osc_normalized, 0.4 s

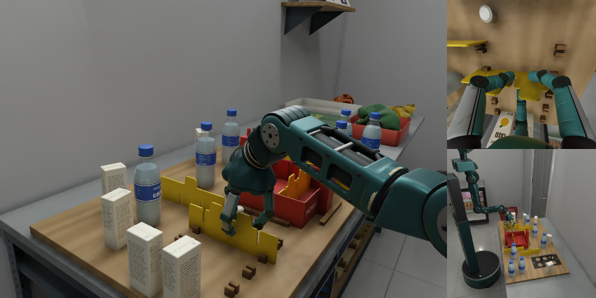R 368 -234 76, 16 -6 -99, -62 77 -14, 28, tips 0 -22 152, 19 11 152, -19 11 152. Base. Camera 265 352 434, 22 -92 -32, -97 -24 3

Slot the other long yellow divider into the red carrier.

[0.000, 0.000, 0.000, 0.000, 0.000, 0.000, 0.74, 0.000, 0.026, 0.000, -0.027, -0.012, 0.000, 0.025, -0.014, 0.000, 0.000, 0.000, 0.000]
